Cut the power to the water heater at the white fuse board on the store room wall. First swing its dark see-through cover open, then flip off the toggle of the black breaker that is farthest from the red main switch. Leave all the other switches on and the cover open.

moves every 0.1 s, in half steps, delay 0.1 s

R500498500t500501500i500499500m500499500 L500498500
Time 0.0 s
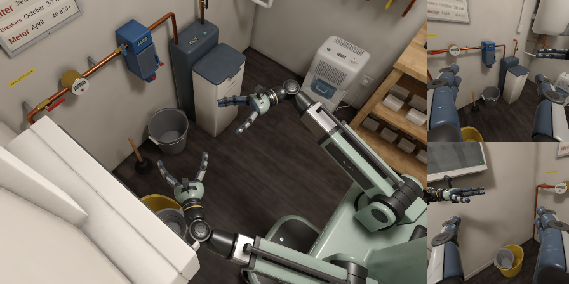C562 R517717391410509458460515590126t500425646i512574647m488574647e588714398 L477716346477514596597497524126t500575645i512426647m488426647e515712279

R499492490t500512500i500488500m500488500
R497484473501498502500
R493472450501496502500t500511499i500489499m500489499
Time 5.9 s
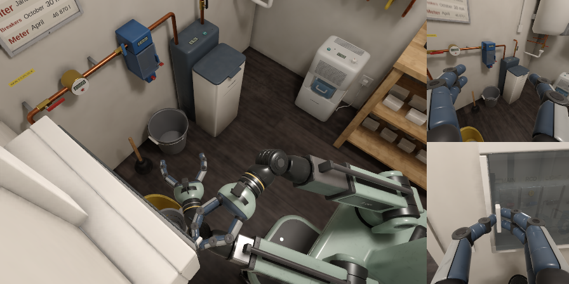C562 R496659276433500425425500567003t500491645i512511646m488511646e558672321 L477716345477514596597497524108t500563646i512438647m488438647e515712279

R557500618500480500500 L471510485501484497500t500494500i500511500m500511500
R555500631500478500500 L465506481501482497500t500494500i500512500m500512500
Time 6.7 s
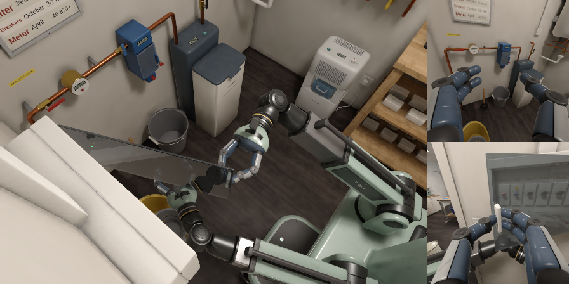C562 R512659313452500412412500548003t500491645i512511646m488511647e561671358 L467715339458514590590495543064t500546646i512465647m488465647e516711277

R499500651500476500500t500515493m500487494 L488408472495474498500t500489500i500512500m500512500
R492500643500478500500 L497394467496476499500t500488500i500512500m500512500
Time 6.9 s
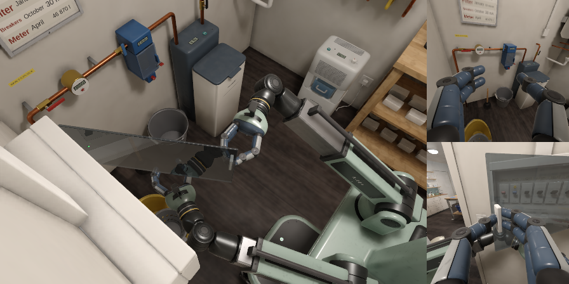C562 R514659324458500409409500542003t500492645i512511646m488511647e558671370 L465710337452516586587495549052t500541646i512472647m488472647e517706277

R485500631500480500500 L503388461498478501500t500488500i500507500m500507500
R485500607500484500500 L509386454499482504500t500487500i500506500m500506500
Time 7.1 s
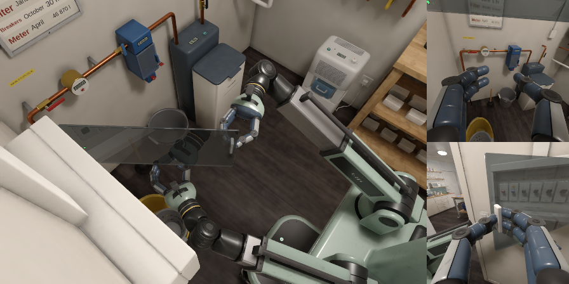C562 R514659336465500407407500535003t500492645i512512647m488512647e554670381 L464702334447517583584496555038t500534646i512479647m488479647e519699277

R485500582t500511495i500489495m500489495 L513386453502484506500t500487500i500504500m500504500
R491500558502498499500t500504499i500496499m500496499 L516390460505488509500t500497499i500503499m500503499
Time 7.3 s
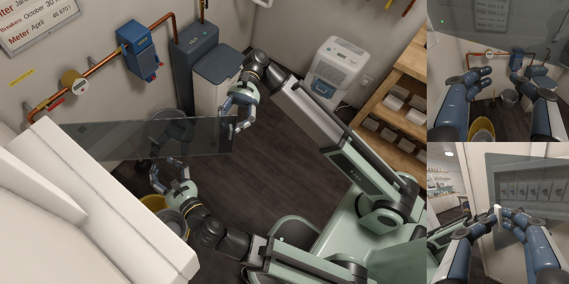C562 R513659345469500405405500531003t500492645i512512647m488512647e550669390 L465693331442517580581496559027t500527646i512482647m488482647e522693276

R500500542502508499500t500498500i500501500m500501500 L514396474508490510500t500492496i500509497m500509497
R510502539503518497500t500496500i500502499m500502499 L513406489510492511500t500497499i500502499m500502499
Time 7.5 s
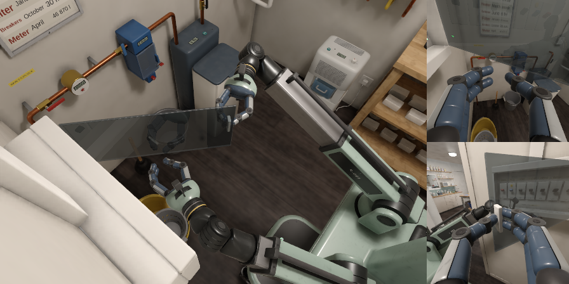C562 R512659350471500404404500529004t500492644i512513647m488513647e548669395 L466684327439516578578497562019t500520646i512485647m488485647e524687274

R520502544505526496500t500494500i500504499m500504499 L511414502511494513500t500489497i500506498m500506498
R534504554505534496500t500488501i500506499m500506499 L510422516511494513500t500485495i500509496m500509496
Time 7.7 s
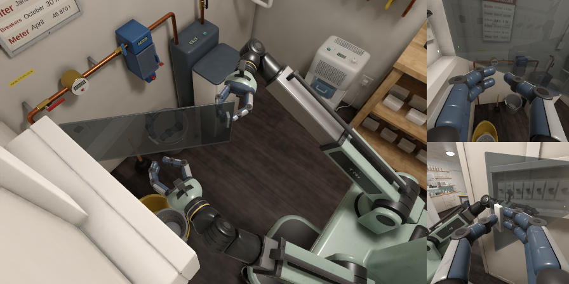C562 R512659353468501405405500532007t500491644i512515648m488515648e550669397 L466677326437512576577498564012t500518644i512489645m488489645e526682273

R548506562507540495500t500489501m500503498 L509432526511494513500t500484494i500511496m500511496
R560512568507544495500t500482501i500511497m500510497 L508444535508492512500t500504503i500496502m500496502
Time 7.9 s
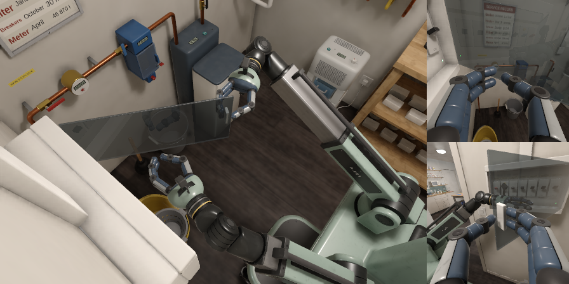C562 R513659356461503408408501539020t500486644i512523648m488524649e555668398 L467670326435508576576499565002t500511642i512492644m488492644e527679274

R569512573507548495500t500484500i500510497m500509497 L506456540508488510500t500510505i500490504m500490504
R569516569507548495500t500488500i500509499m500509499 L501472544505484507500t500510505
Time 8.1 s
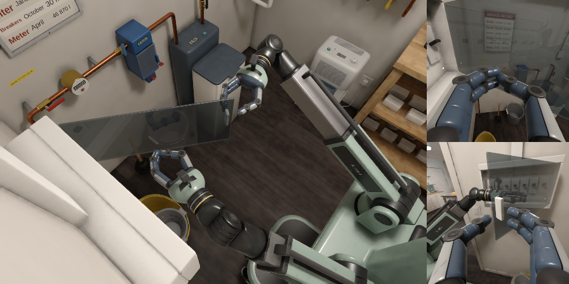C562 R517660362451505413413501550030t500478645i512525647m488525647e564668400 L467666329434504575575499566000t500506641i512495643m488495643e528677277

R569518569508546493500i500503501m500504501 L498484547503478503500
R576520569508546493500m500500501 L496494554501472502500
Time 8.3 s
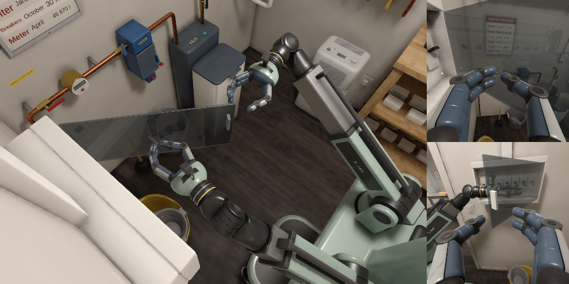C562 R522662367440507420420501560048t500468645i512534646m488533646e574669400 L468663332431501572572500569009t500514645i512488646m488488646e529676280

R578522570509544495500 L495496563501468502500
R581524571507540495500 L490498572501464502500
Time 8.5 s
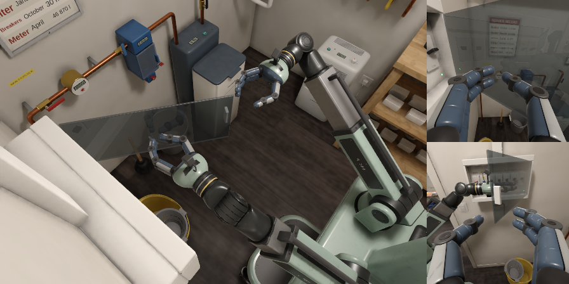C562 R529664374428510431431501572050t500466645i512534647m488534647e589670399 L467662337425501566566500575012t500515645i512486646m488486646e532676289

R581524571505532496500 L485496576501460502500
R572522564503520497500 L478496580500456500500
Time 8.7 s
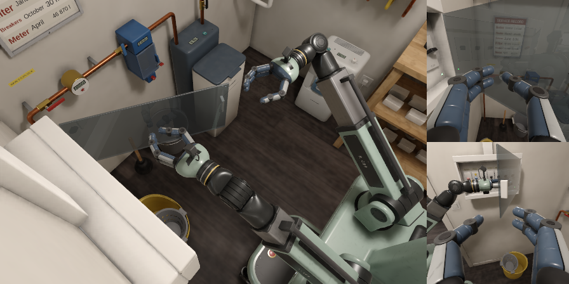C562 R534665379423512437437500578050t500466645i512533647m488533647e593670399 L466662341420501560560500580013t500515646i512486646m488486646e533676293

R559518553 L472496582501454502500
R538512535 L466494582501452502500
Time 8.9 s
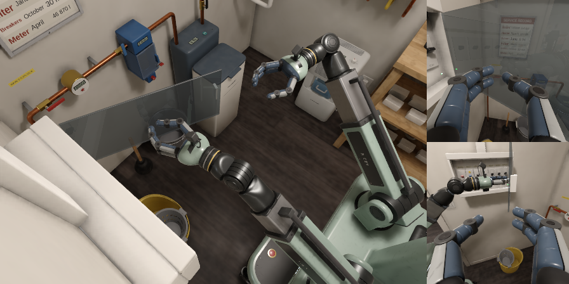C562 R540667384419513443443500582050t500466645i512533647m488533647e601671400 L465663347414501551551500586013t500515646i512486646m488486646e534675303

L461496580501452502500
R509502507 L457494575501452502500
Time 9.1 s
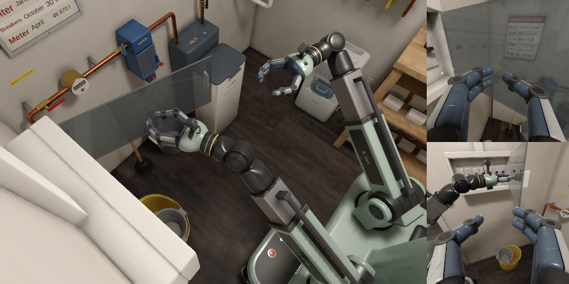C562 R544668388418514445444500583050t500466645i512533647m488533647e604672403 L462663353408501540540500592013t500515646i512486646m488486646e533675314

L453494570501454502500
L452494562501456502500
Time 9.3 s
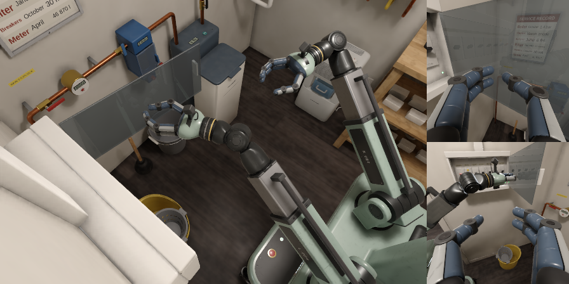C562 R545669389418514445444500583050t500466645i512533647m488533647e605673403 L459662359404501528528500596013t500515646i512486646m488486646e532674325

L452496555501460502500
L455498548501464502500
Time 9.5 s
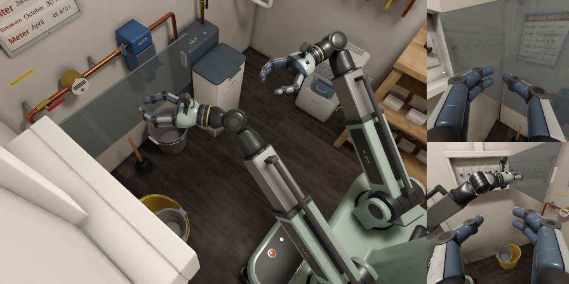C562 R545669389418514445444500583050t500466645i512533647m488533647e605673403 L455662364401501516516500599013t500515646i512486646m488486646e529673337

L459498540501468502500
L467498531501474502500
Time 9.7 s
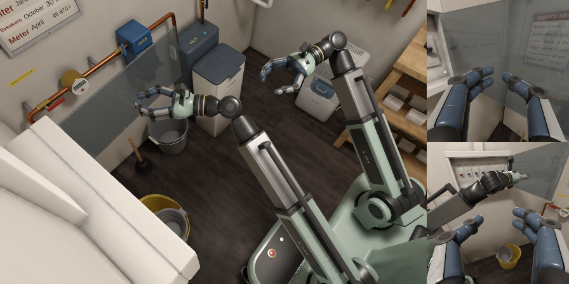C562 R545669389418514445444500583050t500466645i512533647m488533647e605673403 L451662368400501506506500600013t500515646i512486646m488486646e526672346

L472498523500480500500
hold
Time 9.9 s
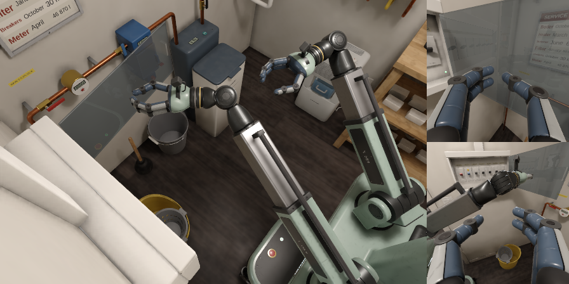C562 R545669389418514445444500583050t500466645i512533647m488533647e605673403 L448662370400500498498500600013t500515646i512486646m488486646e523672353

hold
hold
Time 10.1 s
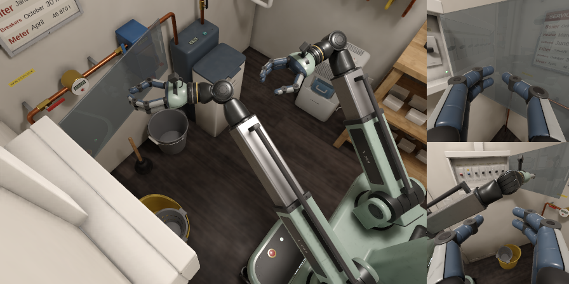C562 R545669389418514445444500583050t500466645i512533647m488533647e605673403 L446662372400500494494500600013t500515646i512486646m488486646e521672357

hold
hold
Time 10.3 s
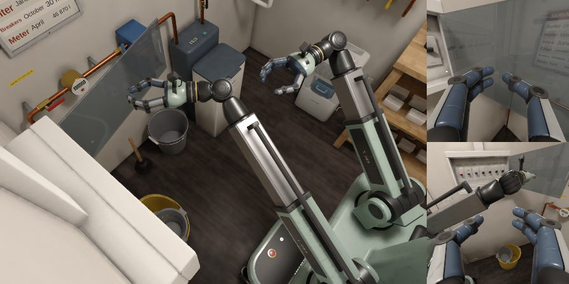C562 R545669389418514445444500583050t500466645i512533647m488533647e605673403 L446662372400500493493500600013t500515646i512486646m488486646e520672358

hold
R499498498 L497498499
R499496496
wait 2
